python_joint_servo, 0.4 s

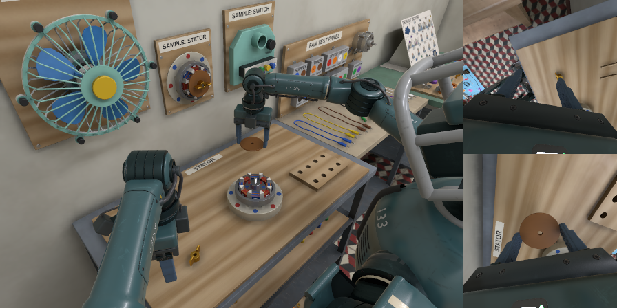R joints 105 15 -101 53 -75 93 -85, 596 -122 102, 0 0 -100, -85 -53 0, 76. L joints 143 68 -123 114 -67 98 101, 371 329 158, 0 0 -100, 87 -50 0, 70. Torso joints 293. Base. Camera 39 463 642, 60 -54 -59, -67 -74 -1
right.servo_j([1.825, 0.258, -1.763, 0.931, -1.301, 1.615, -1.478])
right.gripper.move(0.076)
left.servo_j([2.489, 1.194, -2.146, 1.984, -1.174, 1.718, 1.771])
left.gripper.move(0.070)
torso.move(0.293)
base.move(0.000, 0.000, 0.000)

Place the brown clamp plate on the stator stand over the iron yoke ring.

right.servo_j([1.903, 0.267, -1.746, 1.250, -1.244, 1.598, -1.291])
right.gripper.move(0.066)
left.servo_j([2.489, 1.196, -2.147, 1.986, -1.176, 1.717, 1.772])
torso.move(0.294)
